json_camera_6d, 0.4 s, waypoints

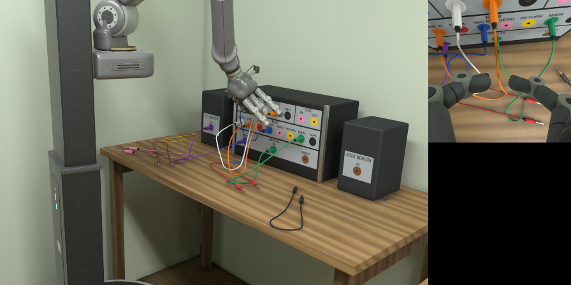R 148 -109 1765, 41 73 55, 55 28 -79, 23, tips 0 -24 157, 30 125 157, 0 22 160, -30 121 160. Camera 599, 3 -96 -27
{"arm": {"position": [0.148, -0.109, 1.765], "rotation": [0.726, -0.624, 0.289, 0.553, 0.278, -0.786], "gripper": 0.023, "thumb": [0.000, -0.024, 0.157], "index": [0.030, 0.125, 0.157], "middle": [0.000, 0.022, 0.160], "ring": [-0.030, 0.121, 0.160]}}

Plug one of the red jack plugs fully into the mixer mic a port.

{"arm": {"position": [0.110, -0.065, 1.734], "rotation": [0.865, -0.500, -0.051, 0.095, 0.262, -0.960], "gripper": 0.023, "thumb": [0.000, -0.025, 0.158], "index": [0.030, 0.125, 0.157], "middle": [0.000, 0.022, 0.160], "ring": [-0.030, 0.124, 0.158]}}
